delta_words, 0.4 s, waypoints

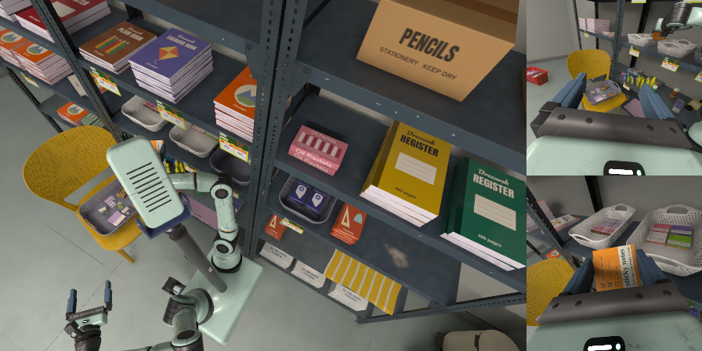R -403 977 723, -8 28 96, 100 -3 9, 75. L -506 1029 147, -29 11 95, 95 9 29, 94. Camera 2088, 7 85 52, 100 -8 0

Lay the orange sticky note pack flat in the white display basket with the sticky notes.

R right 42 up 24 away 1 tipaway 2 cw 6 tipleft 2 close 10 L right 0 tipaway 0
